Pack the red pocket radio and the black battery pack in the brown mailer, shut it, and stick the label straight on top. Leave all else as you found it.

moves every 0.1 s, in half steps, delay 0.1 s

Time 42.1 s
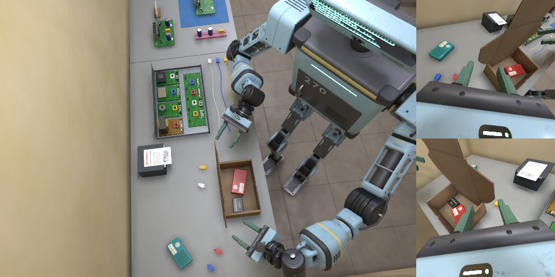C566 R503769365448551432420497560054e523768474 L514767281433552553562499579052e613741297

R497498503 L489512501
L496504499498500499500
hold
R500500500 L500498500
hold
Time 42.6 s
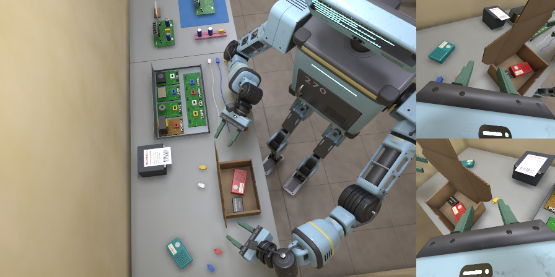C566 R502769365449555433420499560054e522767473 L512769281434554552563501578052e611740297

hold
R495500495 L497500505
R487500486 L490500514
R478500474501502498500 L479502524500502500500
R472500466501502498484 L470502529500502500485
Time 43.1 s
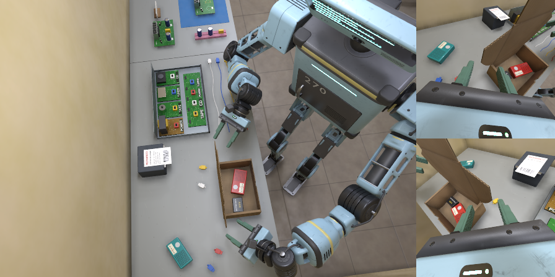C566 R500769363449555433420499560054e521767470 L510769283434554552563501578052e610740298

R472502464 L466500528
R477500469500500500471e495504470 L471500525500500500475
R487500478 L481500518
R496500484500500500485 L492500516500500500486
R507500489500504500500 L502500515500496500500
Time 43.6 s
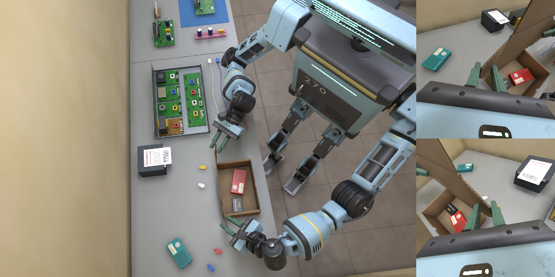C566 R495769356449555434421500561018e519768463 L504769289434554553563501578018e605739301

R514502493500508500489 L512502511500492500494e530538504
R526500488500512500500 L520502518500488500489
R525500490500518500500 L526502513500480500500
R527500484500524500500 L524502519500476500500
R523500481500528500500 L519502523500472500500
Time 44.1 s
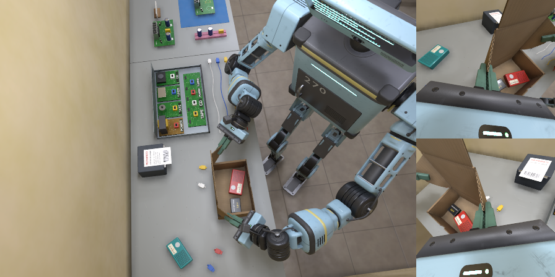C566 R499769353441555440428499570002e526773454 L508769293428554545553500585002e618751302

R519500482500532500500 L510502523500468500500
R515500483498532499500 L504502524500468500500
R510500484498532499500 L502502523499468502500
R510500486498532501500 L503502521501468504500e523538531
R510500486497534503500 L505502520500468506500
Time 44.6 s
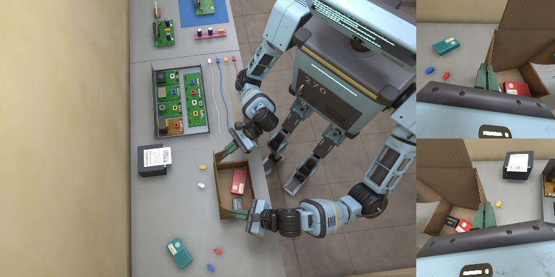C566 R503769351424554463456499590002e537777436 L510769296417553518521501598002e628761306

R510500486497534505500e541502445 L505502520500468508500
R509502488496532509500e558504451 L506502518501470511500
R511504490495532511500e573506457 L506504516502470515500
R515506491494528517500e573506467 L509506515503472519500
R516506494493524521500e562504477 L513506512502476525500
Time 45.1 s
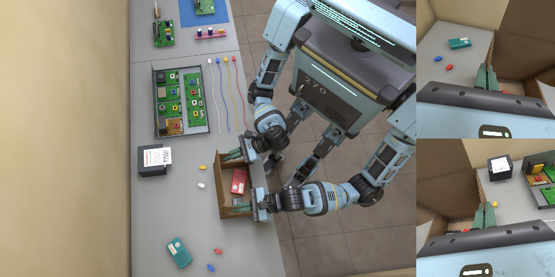C566 R505770348411545489487499599002e552778423 L512770299411545491489500599002e633772321

R517510496491518527500e549504494 L516510508501484529500
R519514499492510531500e527504507 L519512507499490535500e540530560
R522516502493504533500 L521516506497496536500e541526556
R522520504495500536500 L521518506496500538500e541518540
R520520501495498536500 L520518503496500540500e541508509
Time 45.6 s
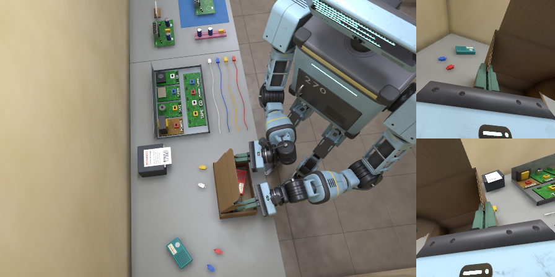C566 R510773348402518498499504600002e558779425 L517773301404518480479496598002e643780336

R518520501495500536513 L518520503496500538500e540496475
R515520500496500530500 L514520502498500532500e531488452
R510514501496500524515 L513516499498500524500e520482445
R505510503498500516500 L509510498498500516500
R503504505 L504504499
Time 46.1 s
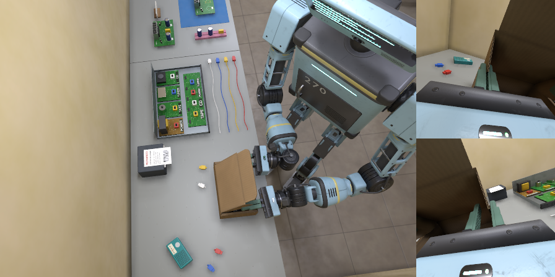C566 R514777348400491497497507600023e557780426 L520778302403490480480493598002e649778329

R501502504499500502500 L502502501499500502500
R499500502
hold
hold
hold
R512500503
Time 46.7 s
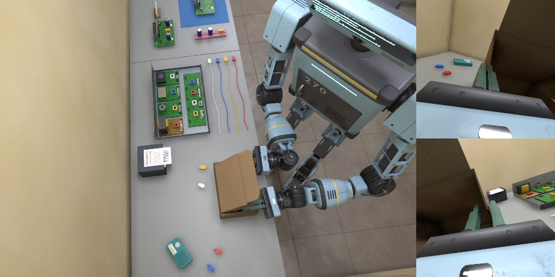C566 R514778349401487497496507600023e556780426 L521778301403487480480494598002e650777327

R528498505
R550498507e536506505
R563494510500498500504e533504507
R560490516501494502500e516506519
R543482517503488505504e502508533
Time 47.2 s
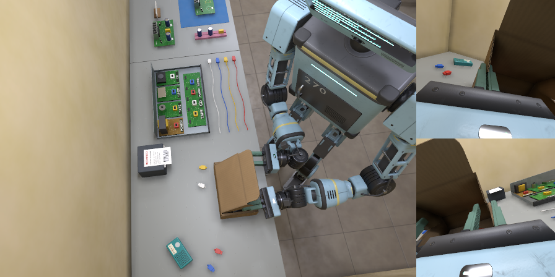C566 R527777351401487495494507600027e562781428 L521778301403487480480494598002e650777327

R521478522505478505500e493512558
R503468521504470509504e484510577
R495464519506464510500
R494464515506464510504
R495464511504462507500
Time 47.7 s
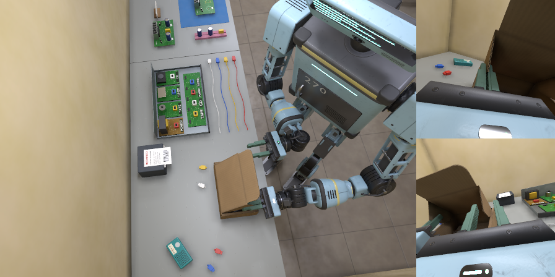C566 R529768356407481468467501594038e556783447 L521778301403487480480494598002e650777327

R494464507503462505504
R498466501501462502500
R499466496502462501505
R501468490504462499500
R502468486505462497504
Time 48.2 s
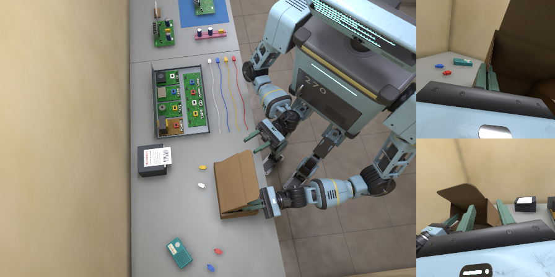C566 R529759356425482437436497577047e540778461 L521778301403487480480494598002e650777327

R501472482505462495500
R501474480506464493504e436470516
R502476476509464490500
R503478472511464488504
R501478471511466488500
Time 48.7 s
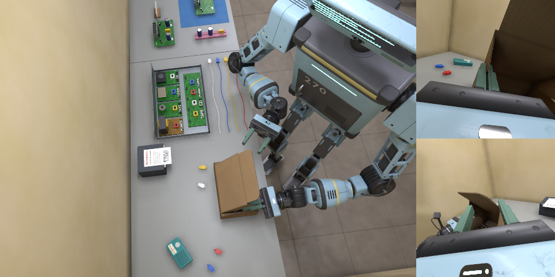C566 R529752350449492414414499551059e524770465 L521778301403487480480494598002e650777327

R502480469514466487504
R500484469516468486500
R498488467521470485504
R498490467522470485500
R496492468524472486504
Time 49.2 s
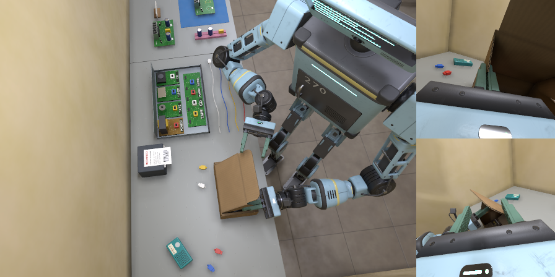C566 R529748342476512404403505524067e506758461 L521778301403487480480494598002e650777327

R493494469526474486500
R492496469527476484503
R490498468529478485500
R487500470530480487504
R486502474532482490500
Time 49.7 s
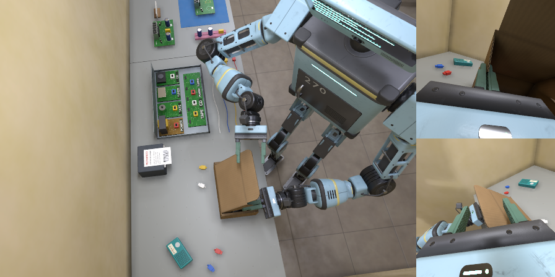C566 R526746333499537407401514506078e491738451 L521778301403487480480494598002e650777327

R484504475534484490503
R481504477535484491500
R479504476537486491503
R476506479539490494500
R474508481538492495500
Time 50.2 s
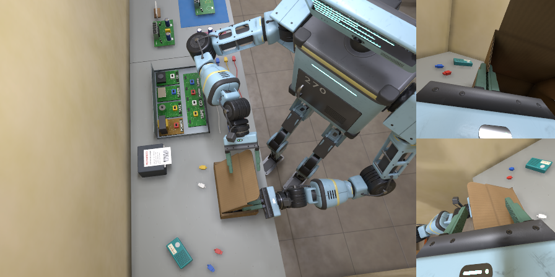C566 R520747327514564424402521500084e484719439 L521778301403487480481494598002e650777327

R473508483536492497500
R471510484535494501500
R474512487529498501500
R479512493518500503500
R486510498510502503500
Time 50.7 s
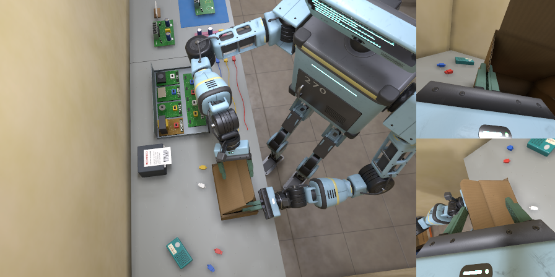C566 R515748323520581444403524500085e485711428 L521779301403490479479495598002e649778329

hold
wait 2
R496504501
R498498501
R500488500
R502480501
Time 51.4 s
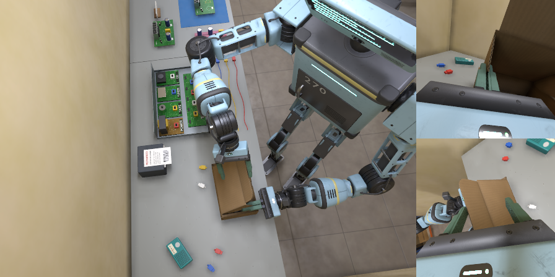C566 R514747323519582446403523500085e485710427 L521779301403489479479495598002e649778328

R498478501
R492480500
R486484498
R480492497501500498503
R474498495501500496500
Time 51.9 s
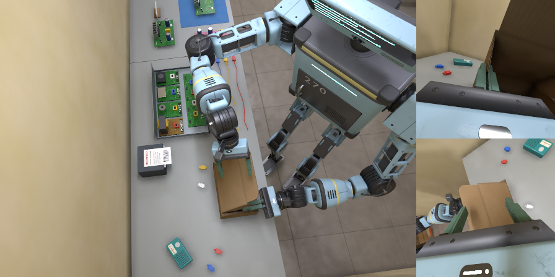C566 R512742323519582446403523501084e485708427 L521778302403487480480494598002e650777327

R474502495
R483504495501502498500
R490502497
R496500499
R498500499
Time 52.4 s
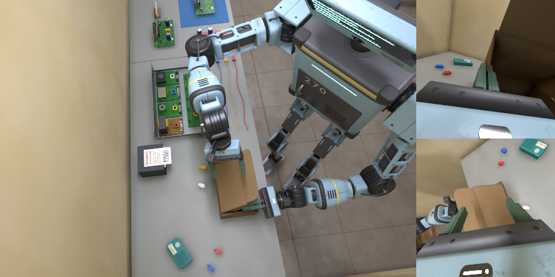C566 R508742322520582446403525502087e485709427 L521778301403487480480494598002e650777327

hold
hold
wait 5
R501500498
hold
hold
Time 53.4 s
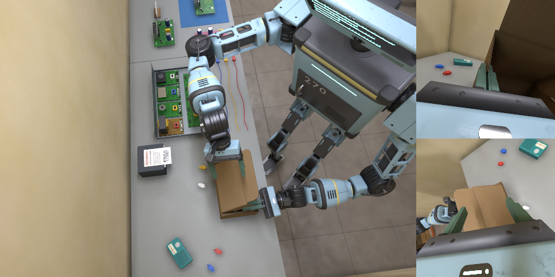C566 R507742322520582446403525502087e485709427 L521778301403487480480494598002e650777327

hold
R504506501
R508512502 L500502500
R514522502 L498502499
R520530501499502502500 L498504499
R526536503
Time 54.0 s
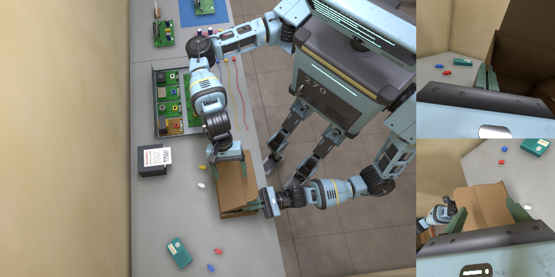C566 R510746322519582446403524503087e485711427 L521779301403487480480494598002e649777327

R528538503501502502500 L500502500
R526536503499502502500
R528538503499502502500 L498502499
R526542505e502512499 L498500499
R522544504501500498500
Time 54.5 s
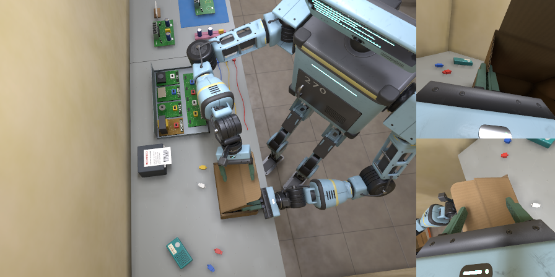C566 R518756323517582445403523504087e486715426 L521780301403486480480494598002e649777326

R512546503
R504550501503498497500
R496550501504498493500 L500496500502500501500
R488550499503500490500
R480546499503500490500
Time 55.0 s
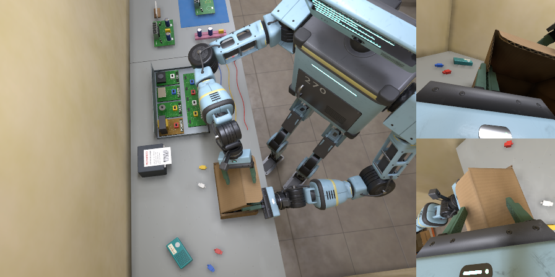C566 R518767323523581446405530504088e487721427 L521780301403487480480494598002e649777326

R478540498503500488500
R482530499503500490500
R487522501502500492500
R496516501503500495500
hold
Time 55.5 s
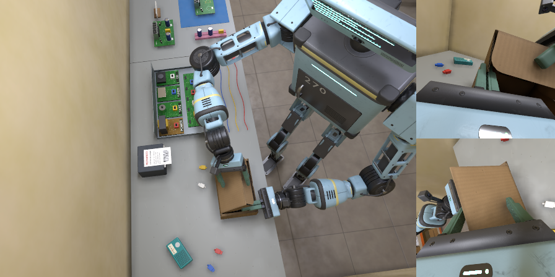C566 R514772322529579446407536504088e488725428 L521780301403487480480494598002e649777327

hold
R499510502
hold
L500496500
L500494500
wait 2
R501510502 L501494498501500504510
R503508503 L501494498501500504518
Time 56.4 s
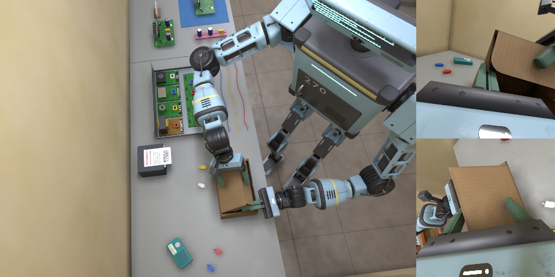C566 R514772322529579446407537504088e488725428 L521780301403488480480494598002e649777327

R508506502
R510504503 L504506499
R510504503 L519504499
R508504502502500499496 L537502499
R506506502500500500500 L559502503
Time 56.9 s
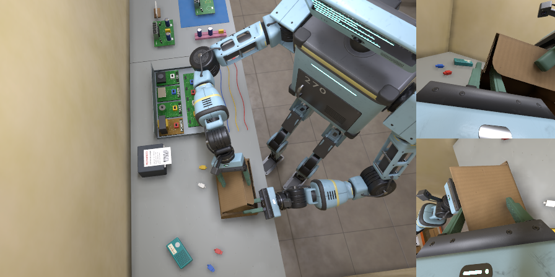C566 R515772323529580447407536504088e488724428 L523779301403486479480493598020e653777326

R504510501499500502497 L574502503
R500516500500500506500 L570500500
R500520500502500509495 L560496491
R500522500501500513500 L540494481
R506524502500500515496 L524492473
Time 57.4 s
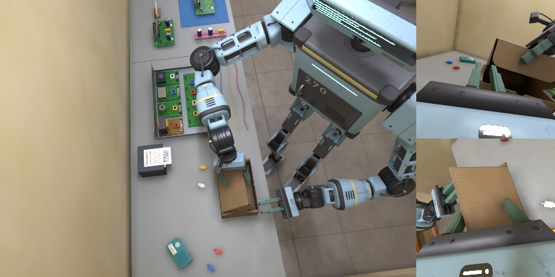C566 R516774322523581446405530504079e488724427 L541779300403486479480493598020e669774324

R508526502499502520500 L514490469
R507532504498502522495 L510492468
R509532504498500524500 L510492468
R509534504500500523495 L510494470
R511534505501500521500 L507492475
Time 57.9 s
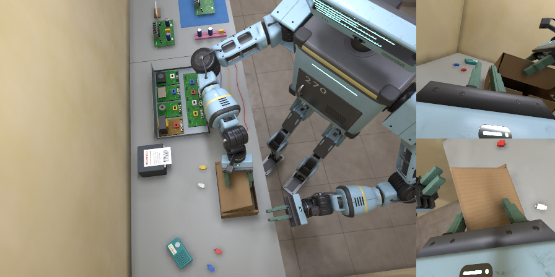C566 R518777322503582442400506503073e489725425 L545776292403486480480493598020e672770317

R511534505501502519500 L503494482
R513532505500500515500 L501498490
R517528506502500509507 L501500496
R523524508
R521520507503502497500
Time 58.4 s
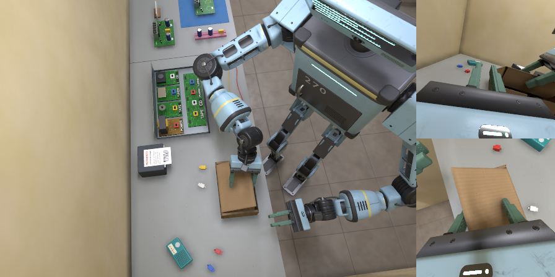C566 R521782323487580441401487503080e491728421 L546775289403486480480493598020e673769315

R521518506502500492500
R521518506504500486497
R517522505505500483500
R515526504503502480500
R512526503503502480500
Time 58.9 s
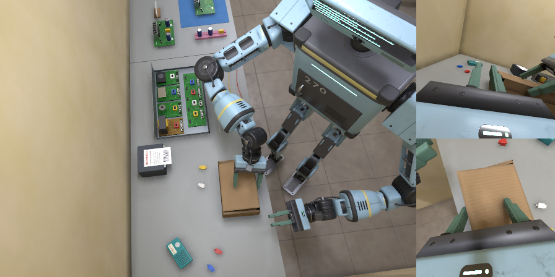C566 R525784324491581442400492503080e492730422 L546775289403486479480493598020e673769315

R510526503505502481500
R510530503506500483500
hold
hold
hold
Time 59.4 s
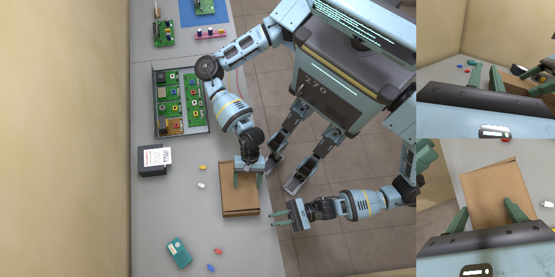C566 R526784324495581442400496503080e492730422 L546775289403486480480493598020e673769315

hold
hold
hold
L498500493
hold
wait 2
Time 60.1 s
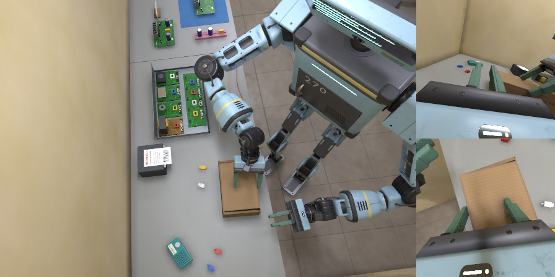C566 R526784324495581441400496503080e492730422 L546775289403486479480493598020e673768315

R510530503
R510528503505500489494
R508524502504500491500
R506522502504500493500
R502518501503500495500
R498514499503500497500
R496510499503502497500
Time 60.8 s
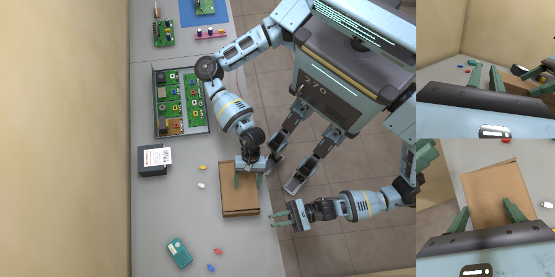C566 R526784324494581441400495503076e492730422 L546775289403486479480493598020e673768315

R494508498501502496500
R494506498502502494500 L498502499
R494504500502502492495
R494500500503502490500
R494498500503502488500
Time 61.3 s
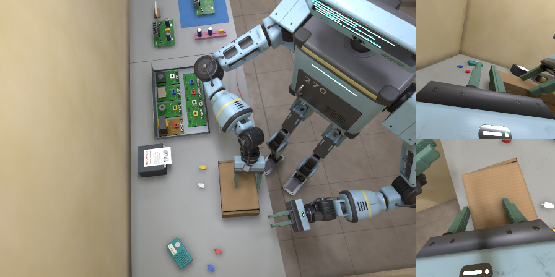C566 R526783323497581441400498503071e491730423 L545775288403486479480493598020e673768315

R494496500501502488500
R496494499501500488500
R498494499501500488500
R498494499501500490500
R498496499502500494500
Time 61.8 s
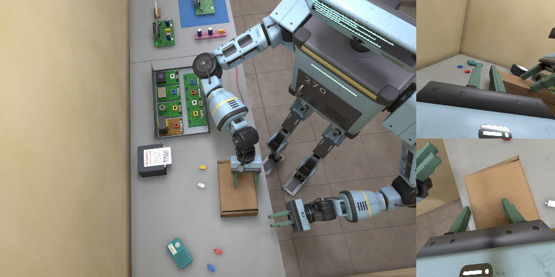C566 R525782323505581442400509504070e490728424 L545775288403486480480493598020e673768315

R500498500501500496500
hold
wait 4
R499504502
hold
hold
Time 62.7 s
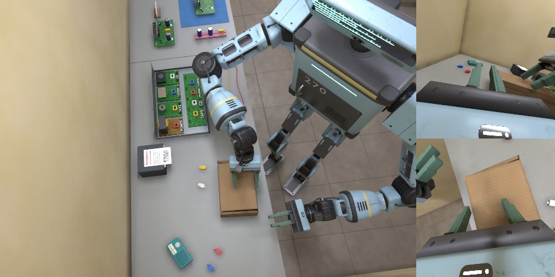C566 R524781323506582442401510504070e490728425 L545775288403486479480493598020e673768315

hold
R501494504500500500497 L500500500501500498500
R501484511500500500491 L499498502501500496497
R499476520498502499500 L495494505501502490500
R498474531496506499493 L490492506503504482500
R499478537494508500500 L487488509503504474500
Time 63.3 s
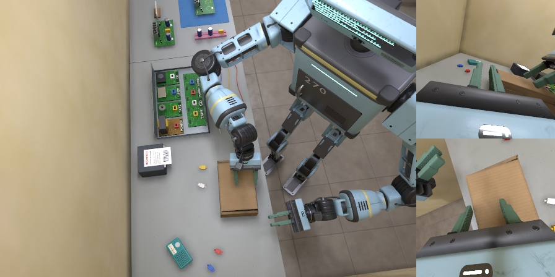C566 R524778327506581442401510505055e489727429 L544774289402491480481494598017e673769316

R498482541494510500491 L487486511504504470496
R497486543491512502500 L487488509505506466500e473520524
R495490544491512502489 L486492505503508464497e470504496
R494496546491512502500 L488498499503510464500e467492475
R494498546489514501486 L488504497503512464500e467482458
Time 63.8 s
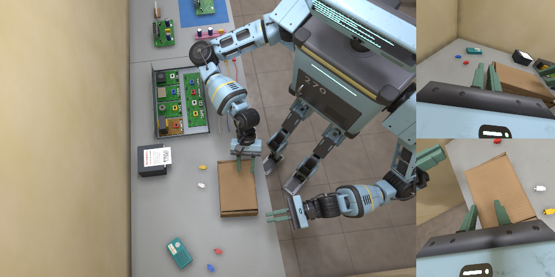C566 R524773338498576436401510514034e487728442 L541771291403521486485495599010e666773320

R496504548487518503500 L489516495501514463500
R496508548487520503486 L487522493501518465490
R496518548486520505500 L488534489500522467500
R498530547484522506494 L489544485499524471500
R502544542482526506500 L489556487499528479500
